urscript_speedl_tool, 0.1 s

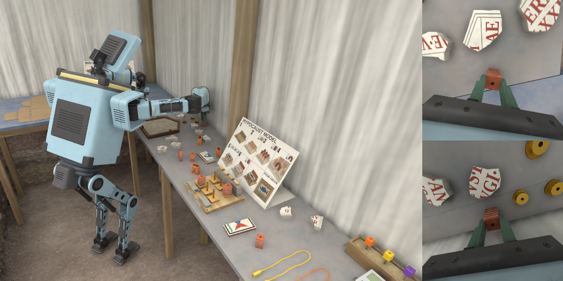R -18 844 1821, 12 99 5, -44 0 90, 29. L -512 842 2114, 1 100 1, -100 1 -3, 29. Base. Camera 1738, 2 48 88, 100 -4 0

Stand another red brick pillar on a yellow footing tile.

speedl(in_tool([-0.008, -0.001, -0.060, 0.00, 0.00, 0.00]), a=5) # right
rq_move(203) # right
speedl(in_tool([0.010, -0.001, -0.090, 0.00, 0.00, 0.00]), a=5) # left
rq_move(205) # left
set_base([0.000, 0.000, 0.00])
